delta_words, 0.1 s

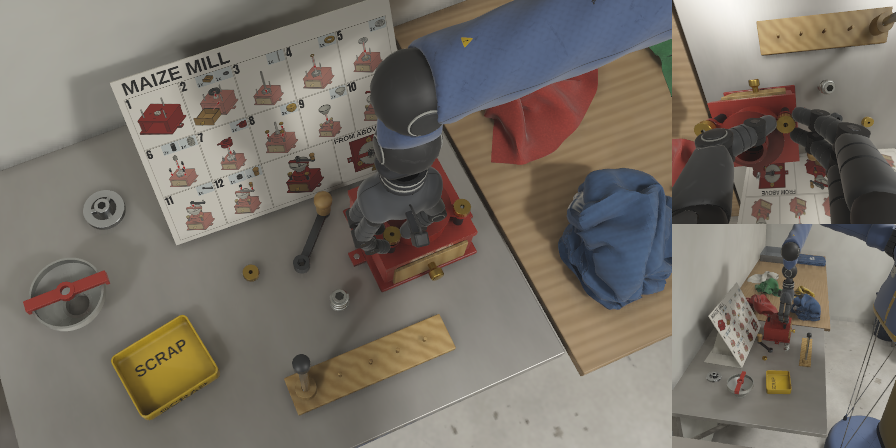R 72 1070 448, 0 100 -1, -97 -1 -24, 19, tips 0 -21 176, 15 20 178, -15 19 178. Base. Camera 1213, -1 92 40, 100 1 0

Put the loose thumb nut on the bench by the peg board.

R left 1 tipaway 0 close 18t500509496i500494498m500494498 B500500500
